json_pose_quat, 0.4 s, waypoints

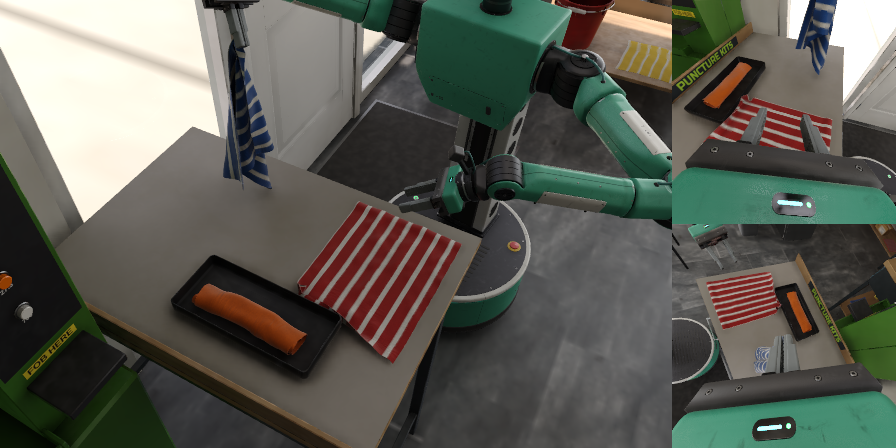R 651 -297 1286, 37 56 -74, 93 -15 35, 2. L 602 100 1025, 36 -80 -49, -93 -34 -14, 50. Base. Camera 1408 500 1941, -54 -39 -75, -59 81 0
{"right": {"position": [0.651, -0.297, 1.286], "rotation": [0.078, -0.672, -0.648, -0.349], "gripper": 0.002}, "left": {"position": [0.602, 0.100, 1.025], "rotation": [0.242, 0.685, -0.523, 0.446], "gripper": 0.050}, "base": [0.000, 0.000, 0.000]}

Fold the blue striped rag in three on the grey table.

{"right": {"rotation": [0.078, -0.673, -0.648, -0.349], "gripper": 0.000}}
